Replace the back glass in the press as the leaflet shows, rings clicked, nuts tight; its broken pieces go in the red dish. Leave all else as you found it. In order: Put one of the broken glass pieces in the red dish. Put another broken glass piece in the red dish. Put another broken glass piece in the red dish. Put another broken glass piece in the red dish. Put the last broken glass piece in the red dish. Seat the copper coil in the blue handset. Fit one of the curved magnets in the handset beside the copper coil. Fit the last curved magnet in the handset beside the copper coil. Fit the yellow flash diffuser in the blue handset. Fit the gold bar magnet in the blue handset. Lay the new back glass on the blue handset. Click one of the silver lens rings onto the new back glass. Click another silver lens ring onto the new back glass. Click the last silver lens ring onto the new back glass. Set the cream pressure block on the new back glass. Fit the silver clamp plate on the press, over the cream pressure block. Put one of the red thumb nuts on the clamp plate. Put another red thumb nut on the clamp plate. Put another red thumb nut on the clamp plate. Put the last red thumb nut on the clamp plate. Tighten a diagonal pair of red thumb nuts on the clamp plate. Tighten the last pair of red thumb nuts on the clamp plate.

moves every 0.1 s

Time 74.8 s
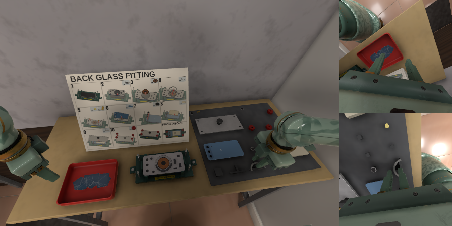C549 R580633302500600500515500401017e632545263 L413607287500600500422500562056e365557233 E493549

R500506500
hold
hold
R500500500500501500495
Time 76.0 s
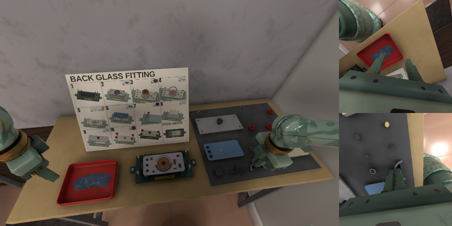C549 R580633302500600500516500401006e632545263 L413607287500600500422500562056e365557233 E493549

R493470499500484500500
R478465497500472500507
R463467495500460500500
R454479495500453500500e482495537
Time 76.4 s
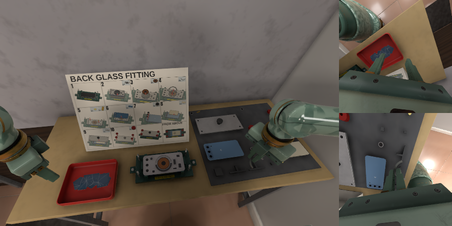C549 R568619301500600500561500421006e631543266 L413607287500600500422500562056e365557233 E493549

R450492495500450500500
R450497496500449500500
R452499495500449500500
R454500495500450501507
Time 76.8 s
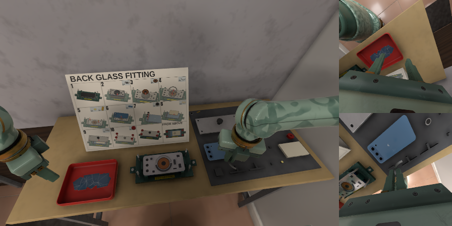C549 R546618299501600500599499488006e618543287 L413607287500600499422500562056e365557233 E493549

R454500495500449501500
R453499495500449501500
R454499496500450501500
R453500496500450501500
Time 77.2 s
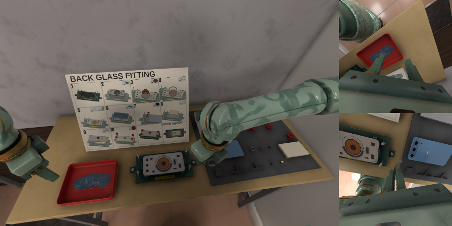C549 R525618297501600500578500562006e599546302 L413607287500600499422500562056e365557233 E493549

R451500496500450501500
R449500495500451500500
R448502495499453501500
R455508496499460501500
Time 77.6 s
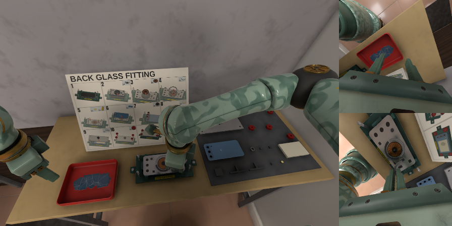C549 R503619295501600499516501599006e576550310 L413607287500600499422500562056e365557233 E493549

R463514497500468501500
R477518498501479501500
R491519499500489501500
R499513500500495501500
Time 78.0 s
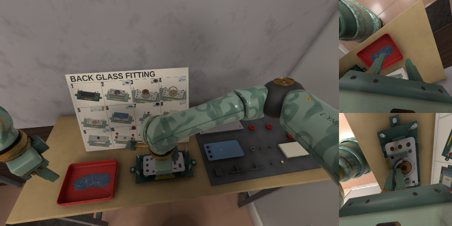C549 R494626294501600500488501599006e564558310 L413607287500600500422500562056e365557233 E493549

hold
hold
hold
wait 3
R500502500500500500492
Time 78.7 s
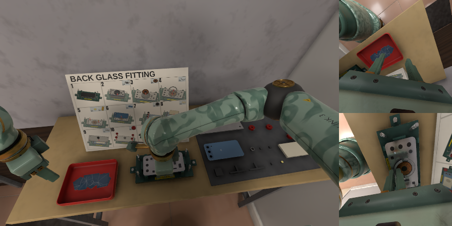C549 R494627294500600500487500599006e565559309 L413607287500600500422500562056e365557233 E493549

R500504499
R500505499
R501504499
hold
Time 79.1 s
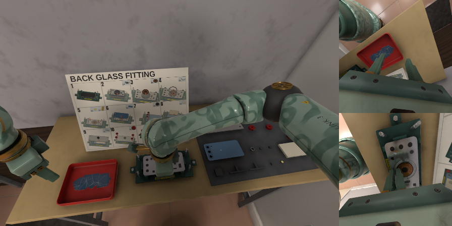C549 R494629293500600500487500599006e565560309 L413607287500600500422500562056e365557233 E493549

R500500500500500500510
R500500500500500500508
hold
hold
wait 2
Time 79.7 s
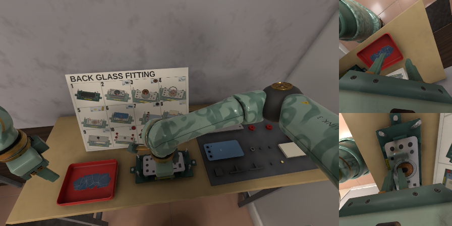C549 R494629294500600500487500599014e565561309 L413607287500600500422500562056e365557233 E493549

R500497500
R500496500
hold
hold
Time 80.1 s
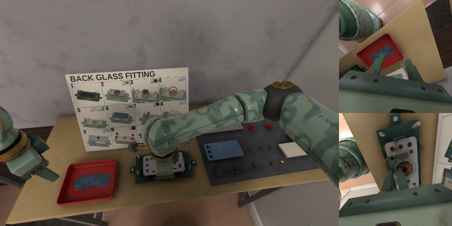C549 R494628294500600500487500599014e565560309 L413607287500600500422500562056e365557233 E493549

R500499499500500500486
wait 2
R500500500
hold
R500503500
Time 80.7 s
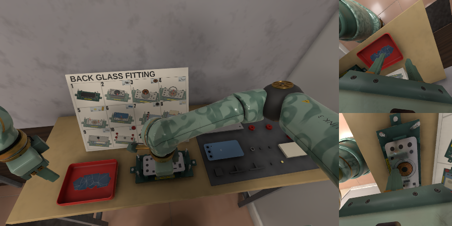C549 R494628294500600500487500599000e565560309 L413607287500600500422500562056e365557233 E493549

R501505499
hold
R501501498
R502501499
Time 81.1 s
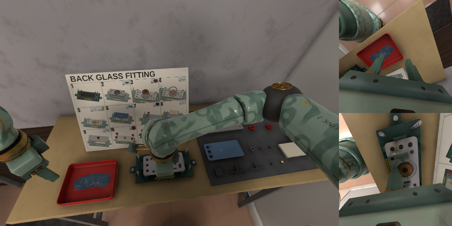C549 R494629294500600500487500599000e565561309 L413607287500600500422500562056e365557233 E493549

R502501500
R501501501
R500501501
hold
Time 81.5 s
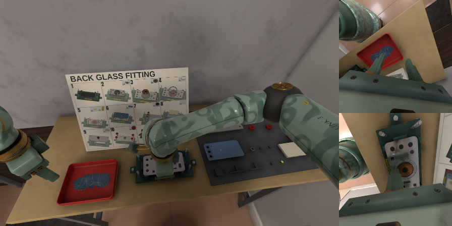C549 R494629294500600500487500599000e565561309 L413607287500600500422500562056e365557233 E493549

R499501500
hold
R500501499
hold
R501501499
R501501500
